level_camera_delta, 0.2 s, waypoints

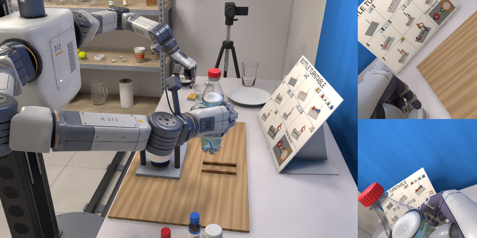R 86 391 819, 9 20 98, 100 1 -9, 50, tips 13 15 124, 21 79 125, 3 80 125, -12 81 122, -28 76 109. L 27 538 1321, 0 100 0, -96 0 28, 14, tips 15 -26 124, 15 -68 126, 6 -43 74, -9 -40 66, -21 -39 59. Camera 689, 0 46 89, 100 0 0

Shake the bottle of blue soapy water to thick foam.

R496518501499500505485t504531493i500483497m501490498r500496499l500500500 L498499501500500500501t500499500i500500500m500500499r500500500l500500500
